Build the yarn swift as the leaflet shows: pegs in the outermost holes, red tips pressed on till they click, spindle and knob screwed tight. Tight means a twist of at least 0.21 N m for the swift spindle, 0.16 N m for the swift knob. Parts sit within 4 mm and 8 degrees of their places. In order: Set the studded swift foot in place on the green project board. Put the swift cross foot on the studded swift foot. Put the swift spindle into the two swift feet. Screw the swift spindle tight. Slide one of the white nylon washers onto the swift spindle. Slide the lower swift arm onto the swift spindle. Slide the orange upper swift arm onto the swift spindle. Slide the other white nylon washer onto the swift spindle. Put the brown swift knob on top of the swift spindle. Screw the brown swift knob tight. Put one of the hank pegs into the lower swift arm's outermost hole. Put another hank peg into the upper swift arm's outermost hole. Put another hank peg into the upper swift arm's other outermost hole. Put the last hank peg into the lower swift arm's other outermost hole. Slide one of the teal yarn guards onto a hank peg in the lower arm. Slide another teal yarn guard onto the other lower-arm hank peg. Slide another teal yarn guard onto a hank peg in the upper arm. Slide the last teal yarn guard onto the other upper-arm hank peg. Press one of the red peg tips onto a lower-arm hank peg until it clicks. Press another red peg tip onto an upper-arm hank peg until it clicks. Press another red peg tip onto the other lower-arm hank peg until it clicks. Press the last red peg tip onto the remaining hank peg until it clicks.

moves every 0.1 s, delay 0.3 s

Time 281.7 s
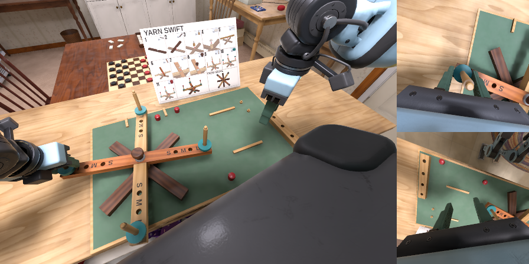C552 R541574323501600500441500419049e617531312 L406603301486593534592500538049e372551218 E470551

hold
R495495504499495500500 L500493500
R489490509499489499486 L500486500
R483495514499485498500 L500476501
R479503517499483497500 L500470500
R479508518499482497500 L500464500
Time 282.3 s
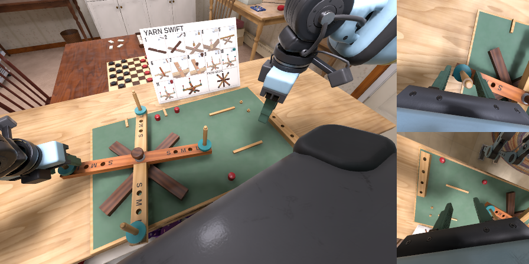C552 R539572325501600499448500415047e614529314 L406600302486593535592500538054e372550218 E470551

R479509518499482498500e476492515 L500463499e500480501
R479510517500482498500e476493514 L499463497499499500500e501479502
R479511518500482498500e476495514 L498464491498497499495e500480499
R480513517500482498500 L495472474495493497500
R480512517500482498500 L492481458493490497500
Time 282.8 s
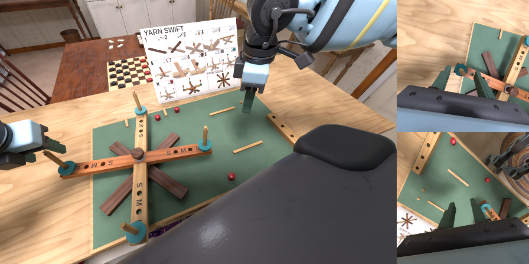C552 R527576334507600499479500402035e600525323 L405581301485593534592500539054e372541219 E470551

R479511517500482498500 L491488450493489496500
R479511518501482498500 L491493448492489495500
R479512518501482498500 L491496448492489495500
R480512518501483497500 L492497448492489495500
R480512517501483497500 L492498447493489495500
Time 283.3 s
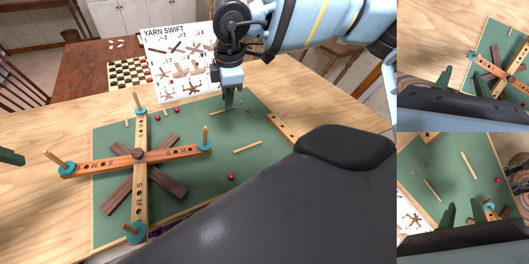C552 R516583344511599501513499401035e586525330 L402571280487597521584499554049e368536205 E470551

R479512518502482498500e474501506 L492499447493489495500
R479512518502482498500e476501505 L492501447493489494500e502499453
R479512518502482498500e476502505 L492504449493489494500
R479512518501482498500 L494510459494490494500
R480513518501482498500 L496515471496492495500
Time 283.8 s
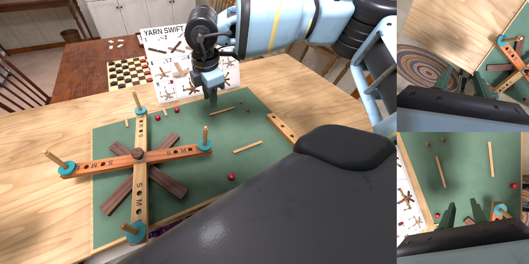C552 R505590354515599507546500411035e572526334 L398570251494600507571500570049e367536182 E470551

R479512519502482499500 L498510485
R479512518502482499500
R479512518502482499500 L500500500499500500500
R478513518503482498500
R478513518503482498500
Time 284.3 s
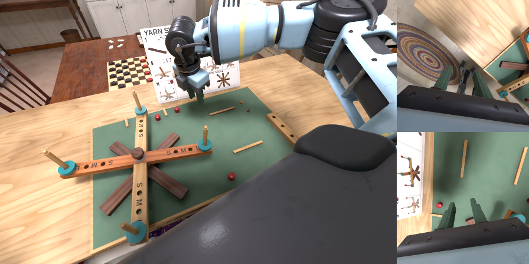C552 R493596363514598515573500432035e559529335 L396574237500600501563499578049e369538167 E470551

R479514518503483499500
R480515518503483500500
R480516517502482499500
R481518515503482499500
R483520513503483500500
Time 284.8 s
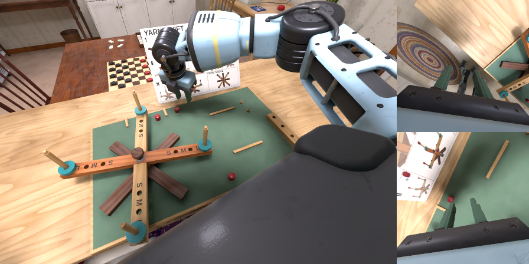C552 R481604373510597523592500460035e547535335 L396574237500600500563500578049e369538168 E470551

R489520509502487500500
R495518504501492500500
R499511501501496500500
hold
hold
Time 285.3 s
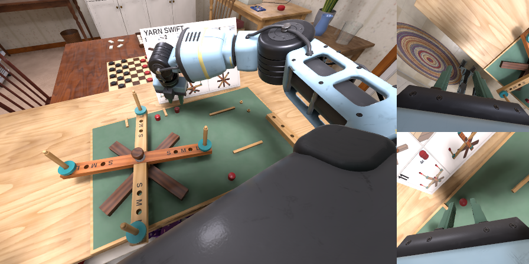C552 R474614379504596528599500486035e541541334 L396574237500600500563500578049e369538168 E470551

hold
hold
R499510499
R499520499
R499521499
R500515500
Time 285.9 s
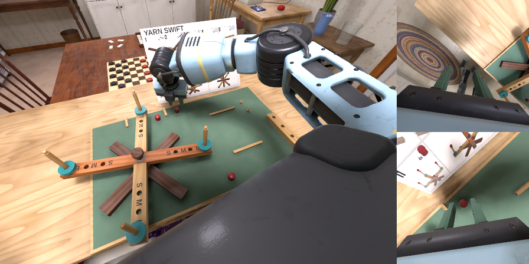C552 R474616379504596529599500487035e541542334 L396574237500600500563500578049e369538168 E470551

R501508500 L500500500
hold
hold
hold
hold
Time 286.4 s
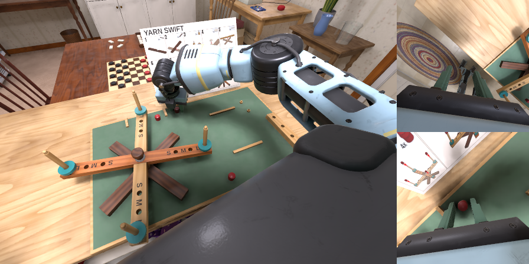C552 R474624378504596529599500487035e539546334 L396574237500600500563500578049e369538168 E470551

R500500500500500500495
hold
R500500500500500500495
hold
R500500500500500500495
hold
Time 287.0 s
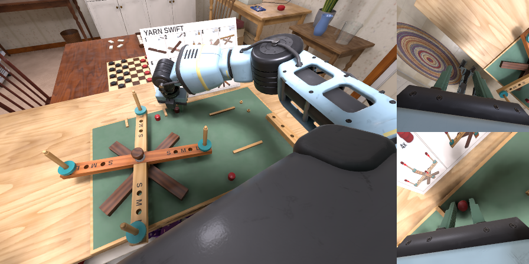C552 R474624378504596529599500487025e539546334 L396574237500600500563500578049e369538168 E470551

R500500500500500500495
hold
R500500500500500500495
hold
hold
R500500500500500500490
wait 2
R499488500
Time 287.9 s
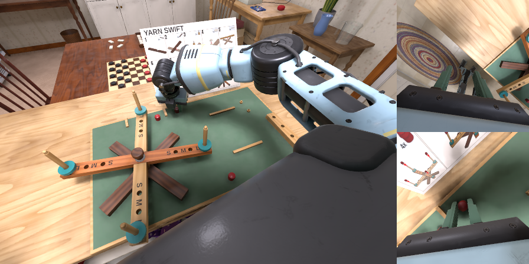C552 R474624378504596529599500487022e539546334 L396574237500600500563500578049e369538168 E470551

R498474499e504482500
R495460496
R492453493500500500500
R486451490
R481452487
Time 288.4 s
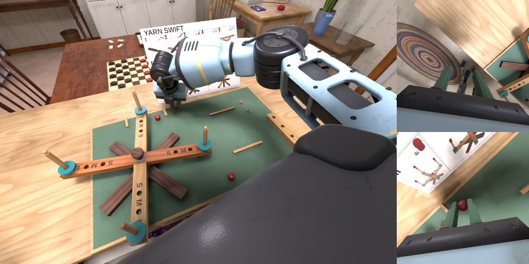C552 R472614378504596529599500487022e540540334 L396575238500600500563500578049e369538168 E470551

R476455484
R473457482
R471459481
R470460480
R468463479
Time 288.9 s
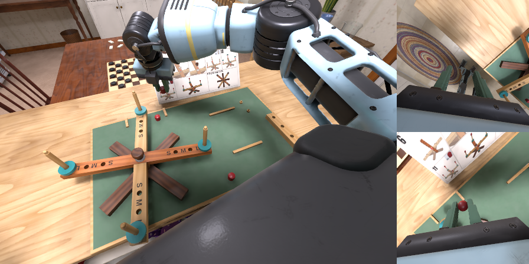C552 R462588370504596529599500487022e534528331 L396575238500600500563500578049e369538168 E470551

R469468479
R477487484500499500500
R486504491
R494509497
hold
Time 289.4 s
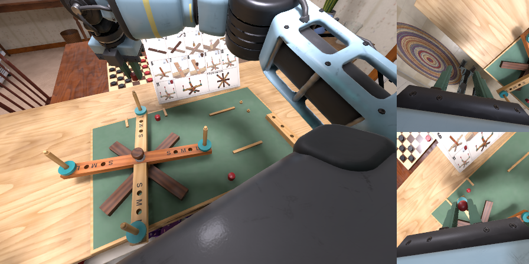C552 R446571360504596529599500487022e519521324 L396575238500600500563500578049e369538168 E470551

hold
hold
hold
hold
hold
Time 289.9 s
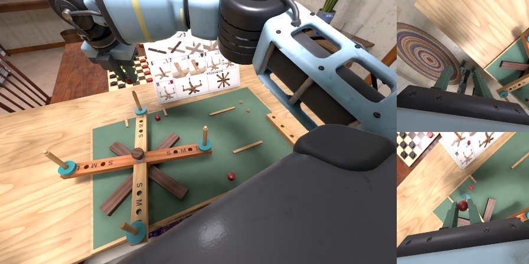C552 R444573359503596529599500488022e518522323 L396575238500600500563500578049e369538168 E470551

R500508499
R499514499
R499511500
R500506500
R500515499
R500525500
R500519501
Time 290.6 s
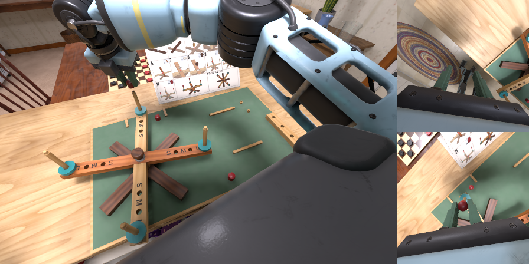C552 R444577358503596529599500488022e518524324 L396575238500600500563500578049e369538168 E470551

R500507500
hold
hold
hold
hold
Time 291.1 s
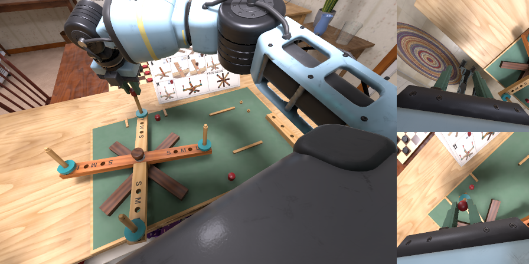C552 R444585358503596529599500488022e518528324 L396575238500600500563500578049e369538168 E470551

hold
hold
R500502500
R500504501
R500506501
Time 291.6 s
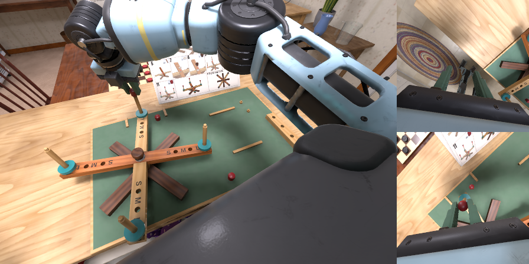C552 R444585358503596529599500488022e518528324 L396575238500600500563500578049e369538168 E470551

R500508500
R500509499
R501510500
R501511500
R500513500
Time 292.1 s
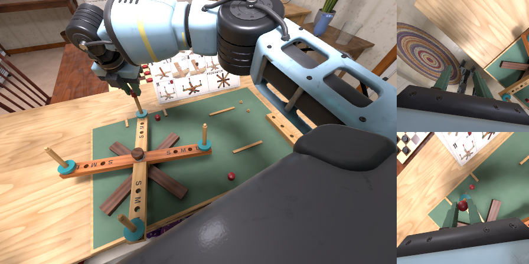C552 R444586359503595530599501488022e518528325 L396575238500600500563500578049e369538168 E470551

R500512500
R500500501500500500500
R500499500
hold
hold
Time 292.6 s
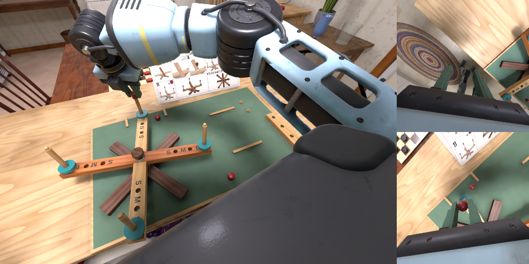C552 R444587359503595530599501488022e518529325 L396575238500600500563500578049e369538168 E470551

hold
hold
R501501500
R501495500499500500500
R500489500
R500490500
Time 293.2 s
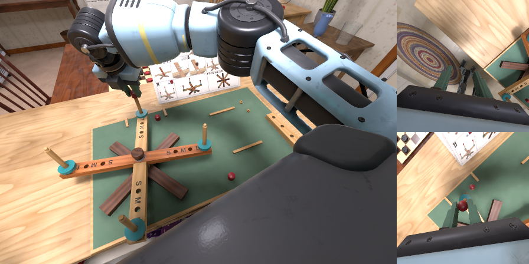C552 R444587358503595530599501488022e518529325 L396575238500600500563500578049e369538168 E470551

hold
hold
hold
R500500501500500500513
hold
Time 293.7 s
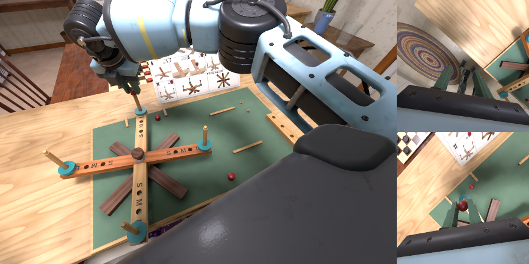C552 R444584358503596529599501488022e518527325 L396575238500600500563500578049e369538168 E470551

hold
hold
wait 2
R500492499
R500483499
R500478500500499500500
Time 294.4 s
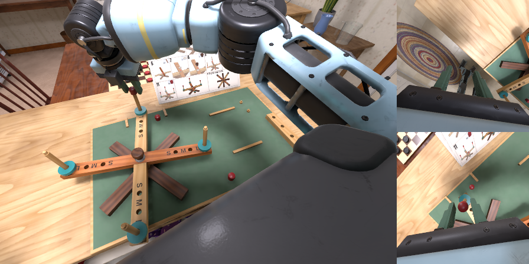C552 R444584359503596529599501488035e518527325 L396575238500600500563500578049e369538168 E470551

R500476500500497500500
R499468500501491499500
R499461501502486499500
R500457501502483500500
R503459503502482500500
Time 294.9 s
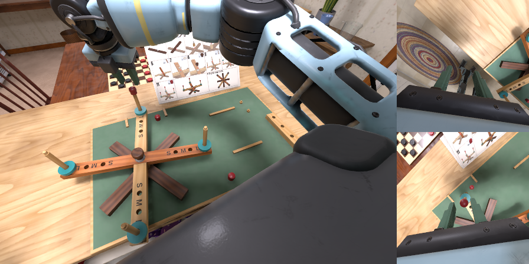C552 R444571358501595530600500494035e519521323 L396575238500600500563500578049e369538168 E470551

R512472510502482500500
R520488516502482500500
R522510518502482501500
R519528515502482501500
R513540510502482500500
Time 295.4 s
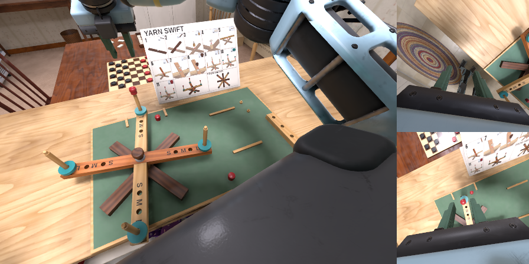C552 R449554363491594533596500528035e528514326 L396575238500600500563500578049e369538168 E470551

R507543506502482501500
R503544503501482501500
R501544502501482501500
R499545500502482501500e510522506
R499545499502482501500e511520504
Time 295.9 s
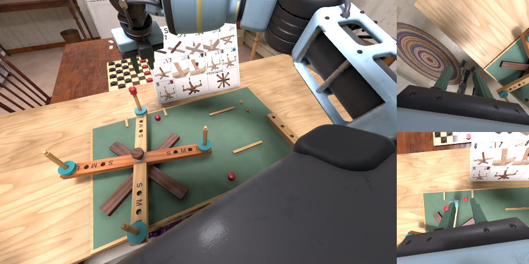C552 R455574368478593530581500559035e543525333 L396575238500600500563500578049e369538168 E470551

R498544499501482502500
R498543500501482502500
R499546499501483502500
R499542499501484502500
R500535499501487501500
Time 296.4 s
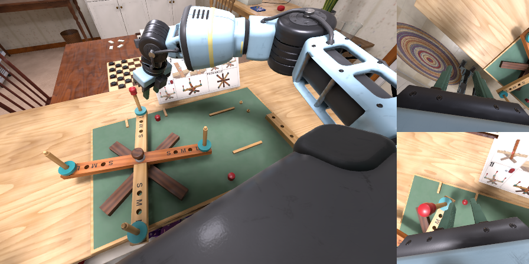C552 R454599367466591523556500583035e547539336 L396575238500600500563500578049e369538168 E470551

R500525499501492501500
R500513500
R500504500500499500500
hold
hold
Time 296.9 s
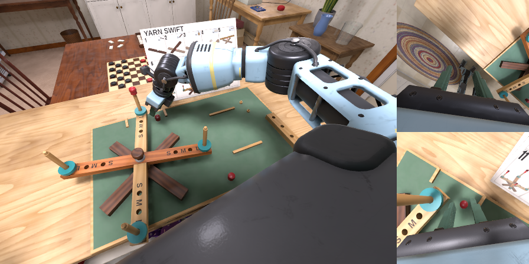C552 R454615367460590517539499592035e548548335 L396575238500600500563500578049e369538168 E470551

hold
R499511500
R498521499499500501500
R498523499
R499515501
R500508500
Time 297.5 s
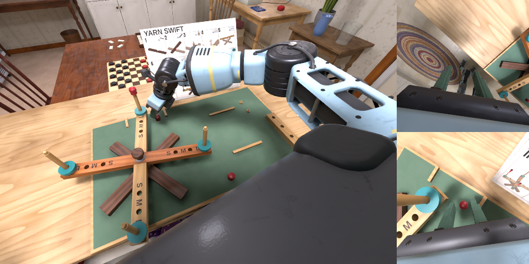C552 R453620367460590516538500592035e547551335 L396575238500600500563500578049e369538168 E470551

hold
hold
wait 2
R500500500500500500495
hold
R500500500500500500495
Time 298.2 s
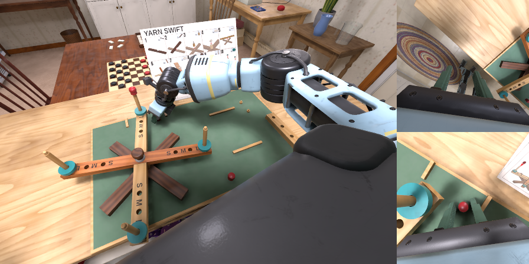C552 R453624367459590516538501592035e547553335 L396575238500600500563500578049e369538168 E470551

hold
R500500500500500500495
hold
R500500500500500500495
hold
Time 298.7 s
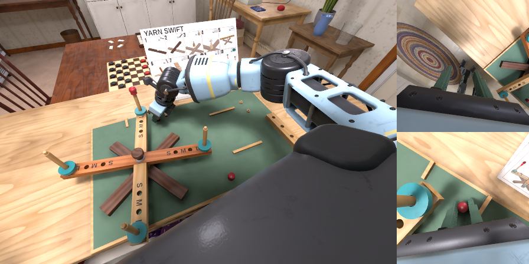C552 R453624367459590516538501592023e547553335 L396575238500600500563500578049e369538168 E470551

R500500500500500500495
hold
hold
R500500500500500500490
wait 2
R500486500
R500470500500499500500
R500456500500498500500
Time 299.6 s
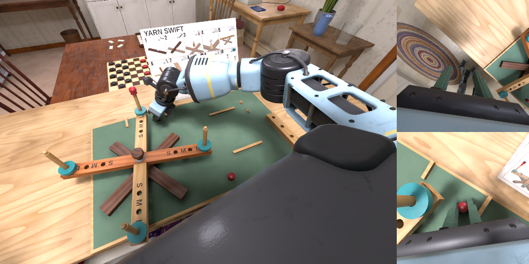C552 R453624367460590516538501592022e547553335 L396575238500600500563500578049e369538168 E470551

R500449499500497499500
R500445499500497499500
R500445499500497500500e502471501
R499445499500497500500
R499445498500498500500
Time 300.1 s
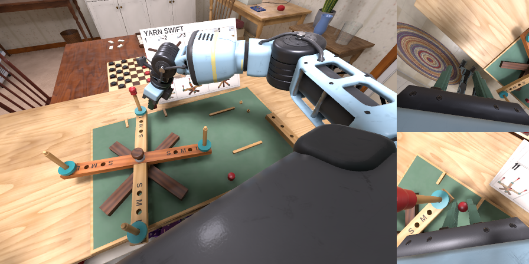C552 R453601367459590515535500594022e549542336 L396575238500600500563500578049e369538168 E470551

R493446491500498500500e493486498
R487451483500497500500e488487497
R481459474500497500500e485481495
R475465466500497500500
R471473461500497500500
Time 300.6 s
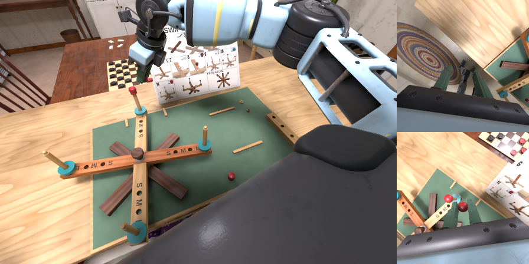C552 R450571362459590513530500595022e547530335 L396575238500600500563500578049e369538168 E470551

R470479459500497500500
R469483458500497500500
R468484457500497500500
R468484457
R468483457500498500500
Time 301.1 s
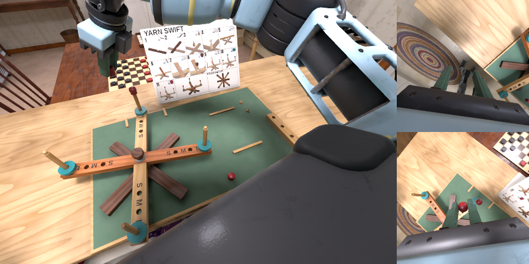C552 R435557342458590511525500597022e534522330 L396575238500600500563500578049e369538168 E470551

R469484457500497500500
R469486457500497500500
R468491456500497501500e468489476
R468499457500497501500
R473516463500497500500
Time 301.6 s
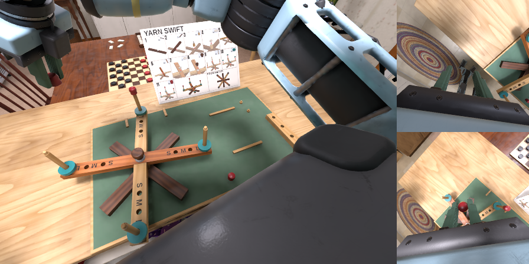C552 R418548318458590509520500598022e517515320 L396575238500600500563500578049e369538168 E470551

R479533472500497500500
R488546485500497501500
R496551495
R500545500500498500500
R501533500
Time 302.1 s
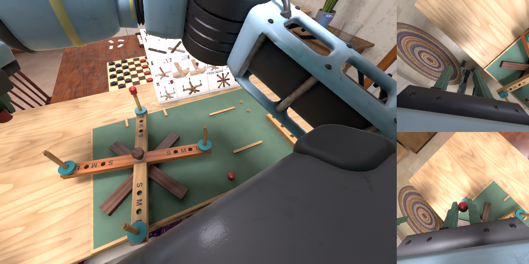C552 R405560300457590507515499599022e505519312 L396575238500600500563500578049e369538168 E470551

R501517500
R500505500
hold
hold
hold
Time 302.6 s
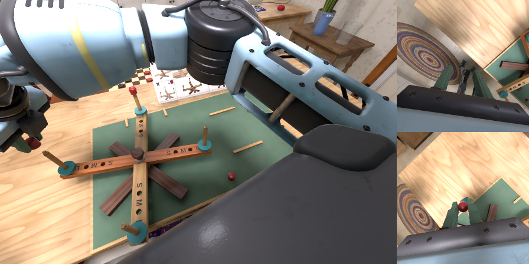C552 R405574300457590506513499599022e505527315 L396575238500600500563500578049e369538168 E470551

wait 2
R499506500
R498510500
R498508500
R499505500
R500515500
R501525500
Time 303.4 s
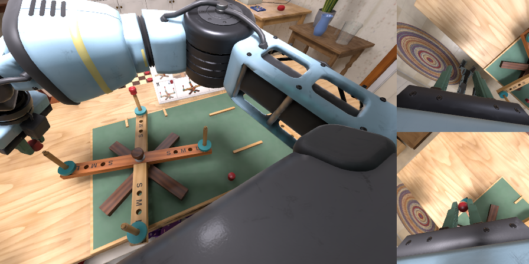C552 R405577300457590506513499599022e504528315 L396575237500600500563500578049e369538168 E470551

R500519500
R500507500
hold
hold
hold
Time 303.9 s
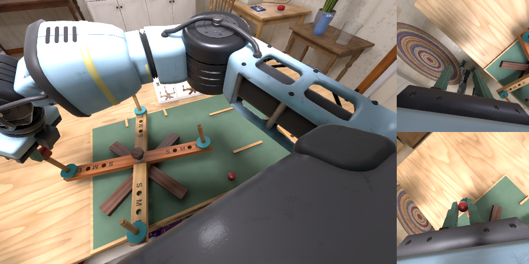C552 R405584300457590506513500599022e504532315 L396575237500600500563500578049e369538168 E470551

hold
hold
hold
hold
hold
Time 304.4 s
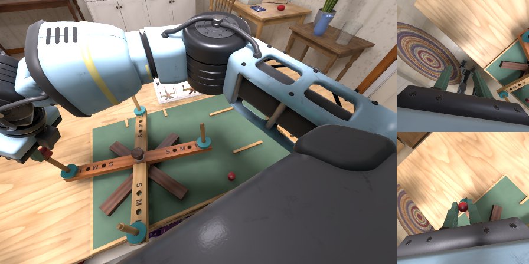C552 R405585300457590506513500599022e504532315 L396575238500600500563500578049e369538168 E470551

R500491500
R500481500
R500476500
R501479500
R500486500
